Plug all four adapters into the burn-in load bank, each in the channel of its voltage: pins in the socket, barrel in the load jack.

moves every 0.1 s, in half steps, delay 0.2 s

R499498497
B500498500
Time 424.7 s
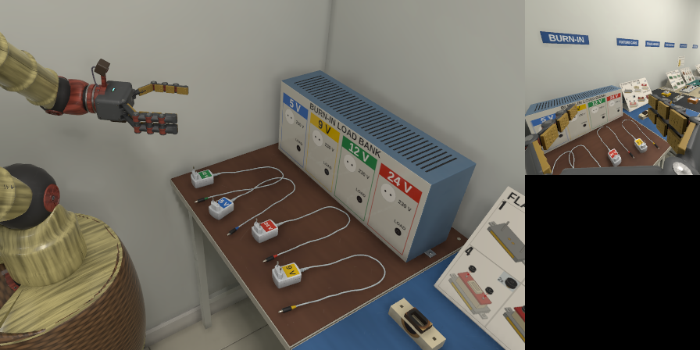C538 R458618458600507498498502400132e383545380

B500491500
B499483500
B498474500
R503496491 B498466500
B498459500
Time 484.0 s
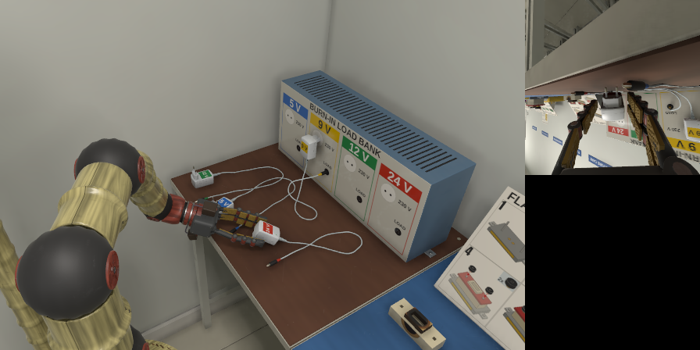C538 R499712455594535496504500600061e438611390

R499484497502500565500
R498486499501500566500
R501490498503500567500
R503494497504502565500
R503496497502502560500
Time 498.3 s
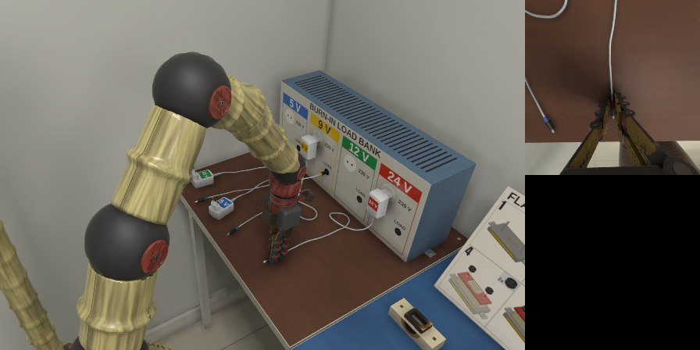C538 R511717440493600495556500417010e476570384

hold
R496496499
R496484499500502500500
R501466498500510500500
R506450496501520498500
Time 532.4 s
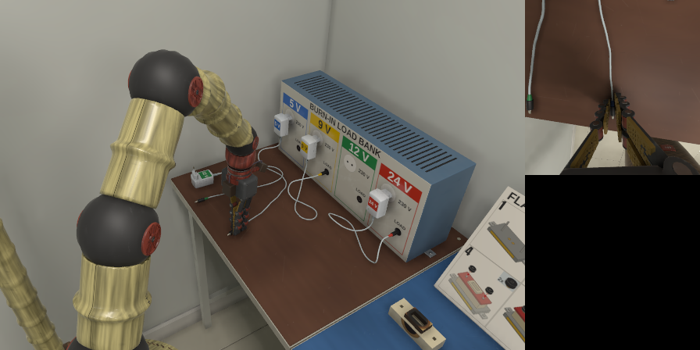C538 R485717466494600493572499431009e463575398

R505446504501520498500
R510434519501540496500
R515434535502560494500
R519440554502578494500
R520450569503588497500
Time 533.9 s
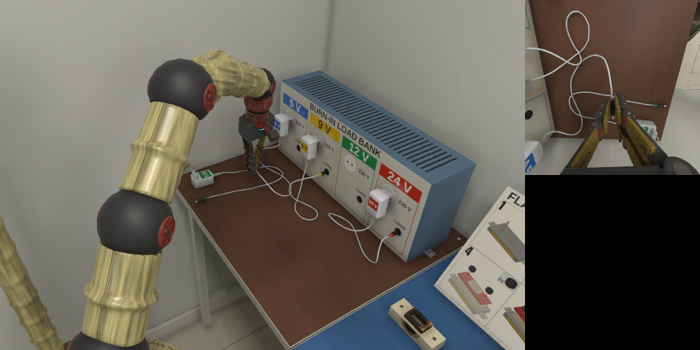C538 R497694509495600508411499455009e468586411

R529502549505592508500
R532504546505592508500
R534504542505592508500
R538504537505590508500
R541506534506580506500
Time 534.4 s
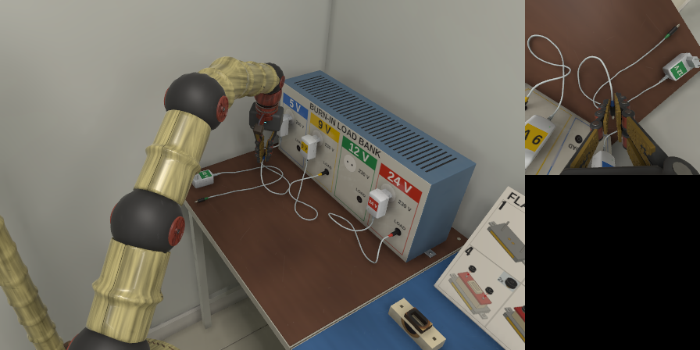C538 R505696524498599514408492539009e472596419

R542506530506566506500
R544506526505544504500
R541506521504522501500
R531504515502508501500
R520500509
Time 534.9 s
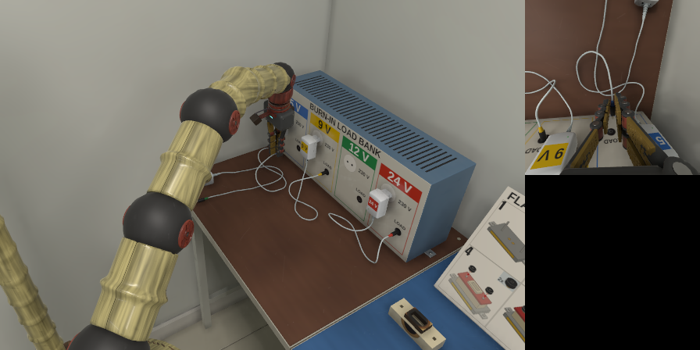C538 R517698533502598517447486583009e478607425

R509498503
hold
hold
hold
R499496496
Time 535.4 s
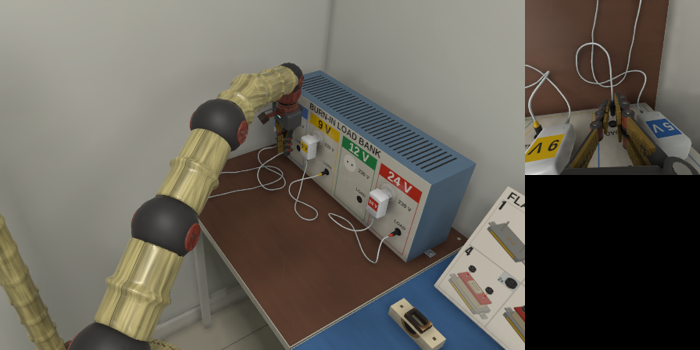C538 R520700536502598518448486584009e479611426

hold
R499494496
hold
hold
hold
R503496497
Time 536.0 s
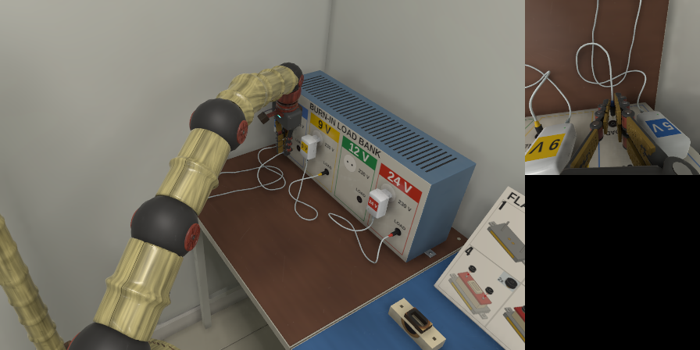C538 R520699535502598518448486584009e479610426

R509496499
R510496502
R510496502
R508498501
R506500500
R506502500
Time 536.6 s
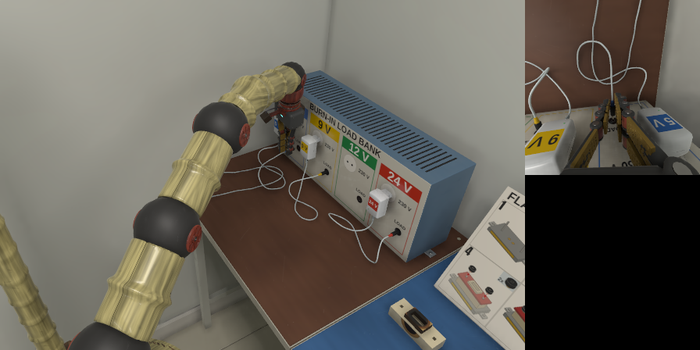C538 R523699536502598518448486584009e481613427

R506502500
R506500500
R504494499501500498500
R507494498502500494500
R507492498506500489500
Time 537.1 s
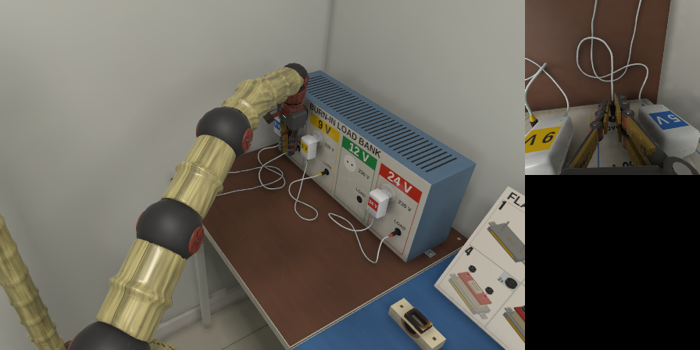C538 R524700538502598518448486584009e482617428

hold
hold
R505490498
hold
hold
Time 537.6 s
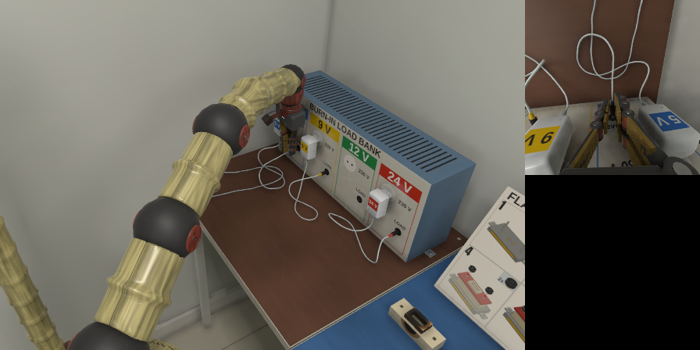C538 R525701538506598520447486584009e481614427

R507488498
R510488502
R513488505
R515488505
R513490505
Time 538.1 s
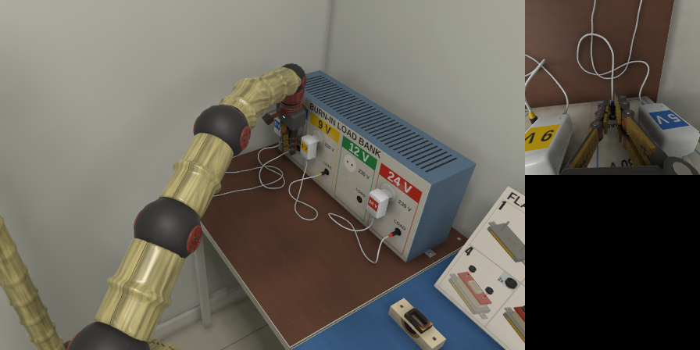C538 R525700538505598519447487584009e481615428

hold
R501496498
R496496494
hold
hold
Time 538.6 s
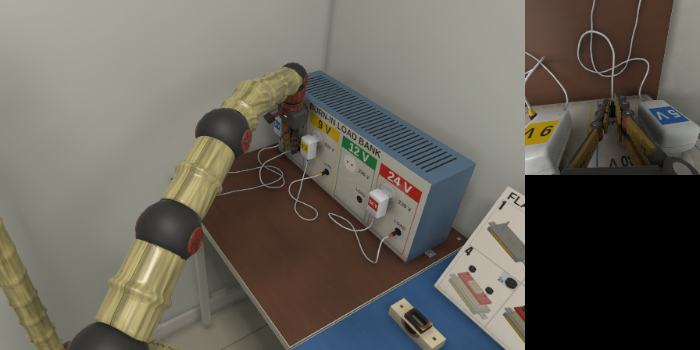C538 R526700539506598520447487584009e481616429

R499496496
R501496496500500500514
hold
hold
hold
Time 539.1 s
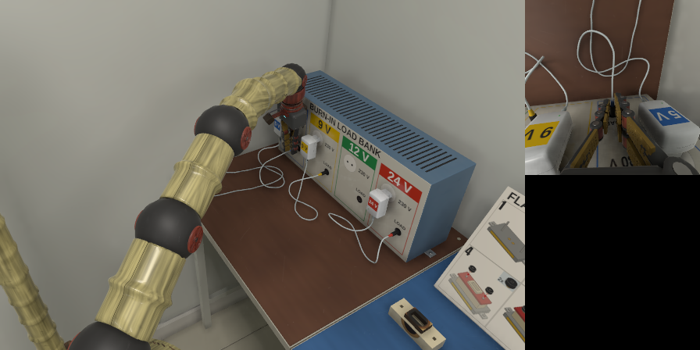C538 R526700539507598520447486584009e481615428

hold
hold
hold
hold
R498494495
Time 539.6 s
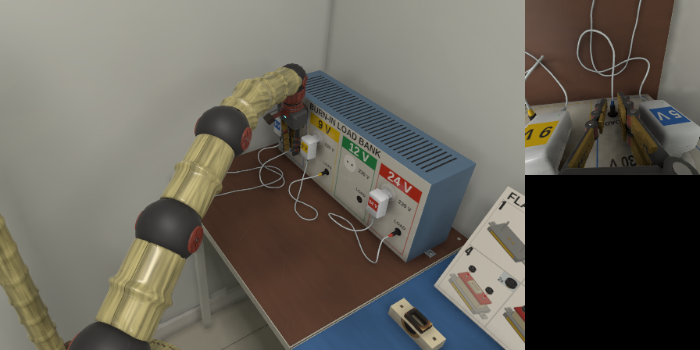C538 R526700539507598520447486584024e481615428

R495488492
R488480487
R473468475
R457460465501496498540
R439454457500482489500
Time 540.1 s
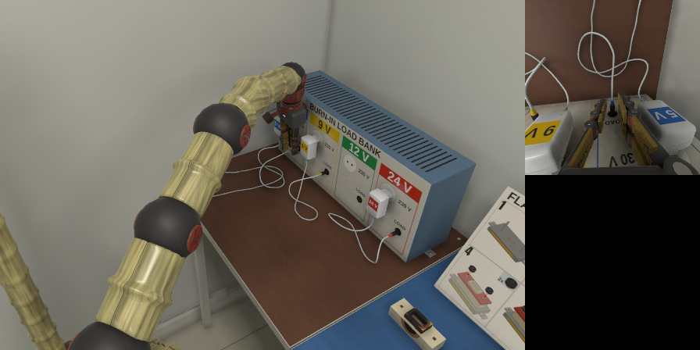C538 R525699538507598520447486584024e480613427

R423456453499464478500
R407462456498442465500
R400468459495426456500
R395474462491418450500
R392478463486416446500
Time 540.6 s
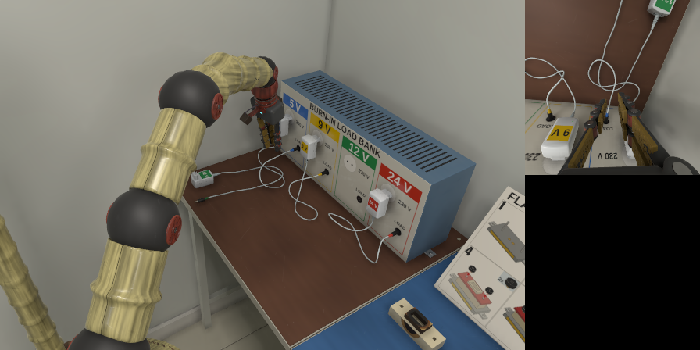C538 R505688527519595525421500561027e462585411

R391482465480418444500
R391488467476422442500
R392496469471426440500
R395502473467428439500
R403510475463430438500
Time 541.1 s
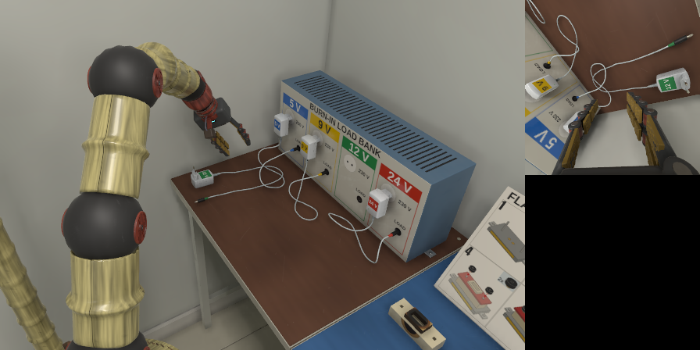C538 R478684519541585533411545494063e445575402

R408516477459434436500
R414524479455438435500
R423530483452442434500
R437538486448446432500
R449544488445452433500
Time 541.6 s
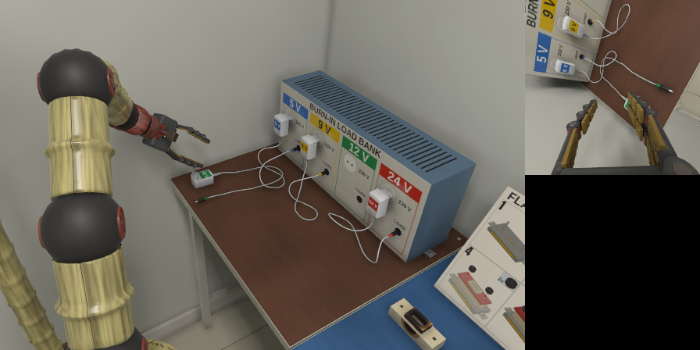C538 R452688513563567540474567430064e427578402

R463550491445458435500
R477550494448464439500
R489540496459474453500
R498526495473484469500
R501510496488492485500
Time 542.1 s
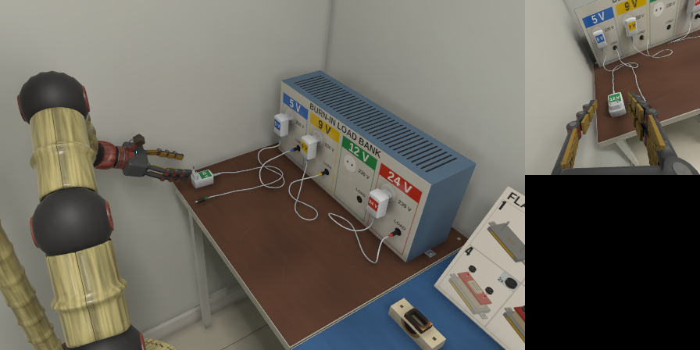C538 R439700511579544544540518410064e411592413

R501502496498498495500
hold
hold
hold
hold
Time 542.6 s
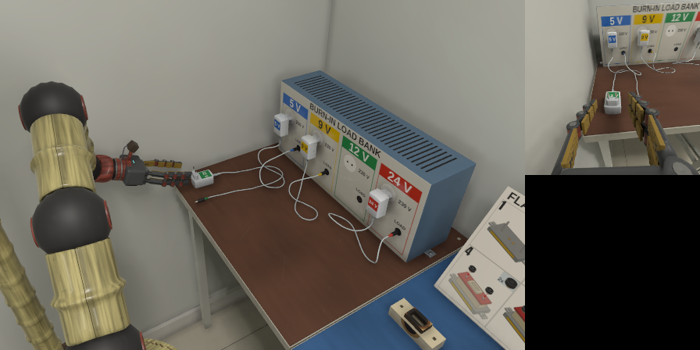C538 R438704511581537545548500412064e408598416

R508502501
R518510504
R528520510500498500500
R534526517
R539530516500498500500
R535528515
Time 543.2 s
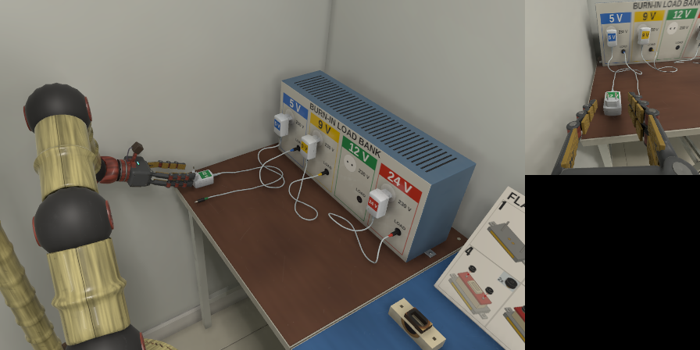C538 R443708513581537545549500413064e411601419

R524516509500498500500
R514508503500498500466
R504500499
R501498498
hold
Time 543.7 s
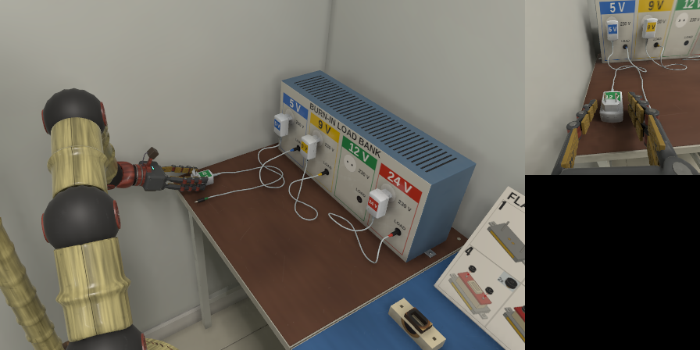C538 R450714516581538546549500413064e414604422

hold
hold
hold
hold
R501494498
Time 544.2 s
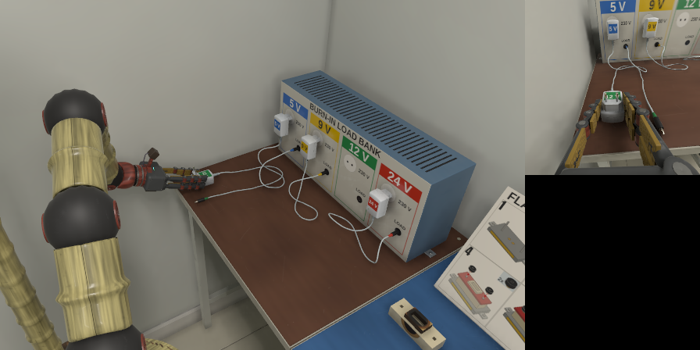C538 R450714516580538546550500413042e414604422

R501486498
R499474496502500501500
R499462496509504505500
R499454496518508509500
R501454496538516518500
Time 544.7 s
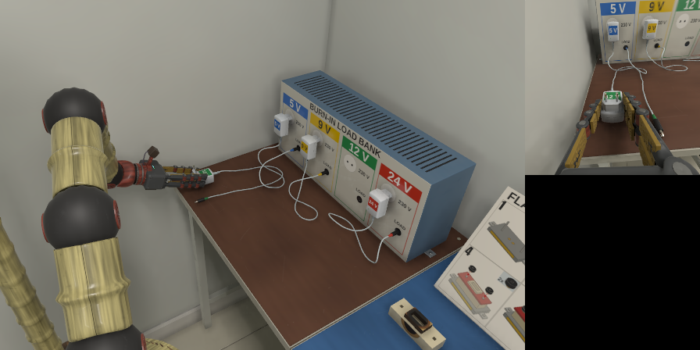C538 R450712516580538546550500413042e414603421

R503464497558524527500
R506472496575530534500
R508480495582532538500
R508484495586530540500
R511488493587530542500
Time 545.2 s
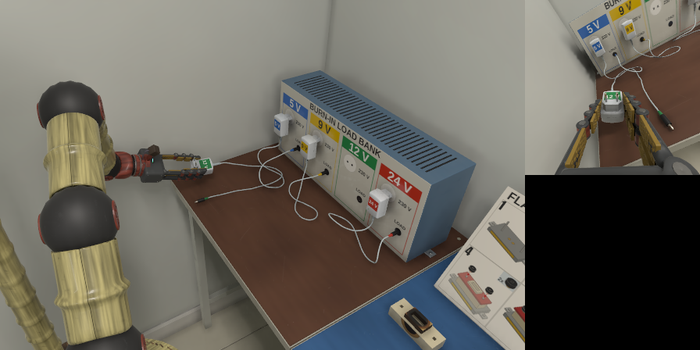C538 R450703516581535547529546416042e415598417

R513494492589528543500
R513496492589528543500
R513500492589526543500
R513502492588524545500
R513506492588522545500
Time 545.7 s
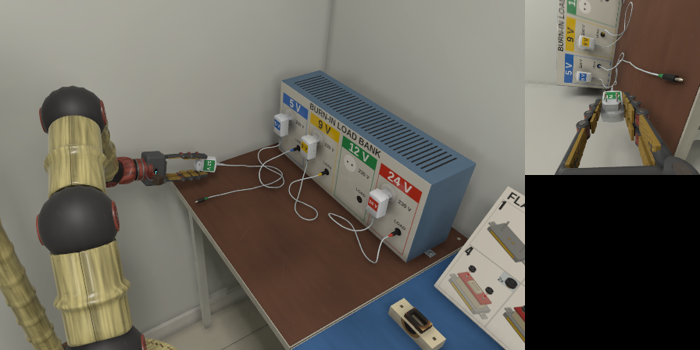C538 R454701515583526550478597485042e416601416

R511508493588522545500
R509512493588520545500
R508514495588518545500
R506516494584516543500
R504516495577514539500e497536514
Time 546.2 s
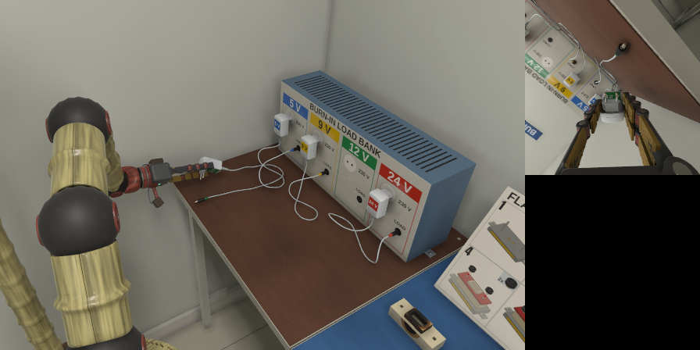C538 R457704514584520551450566557042e417606417

R501512496559510530500e496528516
R501506496539506521500
R501500496520502509500
hold
hold
